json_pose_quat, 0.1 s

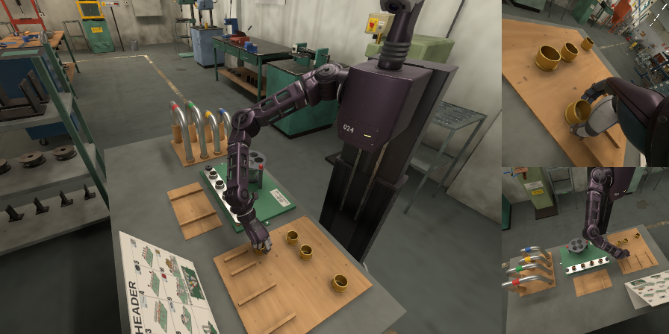R 435 -84 34, 0 0 -100, -6 100 0, 46, tips 13 9 105, 20 68 105, 5 68 105, -9 34 55, -18 32 50. Base. Camera 785 266 741, -53 -60 -60, -76 65 1
{"arm": {"position": [0.435, -0.084, 0.034], "rotation": [0.002, 0.028, -1.000, 0.001], "gripper": 0.046, "thumb": [0.013, 0.009, 0.105], "index": [0.020, 0.068, 0.105], "middle": [0.005, 0.068, 0.105], "ring": [-0.009, 0.034, 0.055], "little": [-0.018, 0.032, 0.050]}, "base": [0.000, 0.000, 0.000]}

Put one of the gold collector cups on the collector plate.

{"arm": {"position": [0.435, -0.085, 0.031], "rotation": [0.001, 0.028, -1.000, 0.001], "gripper": 0.038, "thumb": [0.013, 0.013, 0.105], "index": [0.020, 0.063, 0.105], "middle": [0.005, 0.063, 0.105], "ring": [-0.009, 0.034, 0.056], "little": [-0.018, 0.033, 0.049]}}
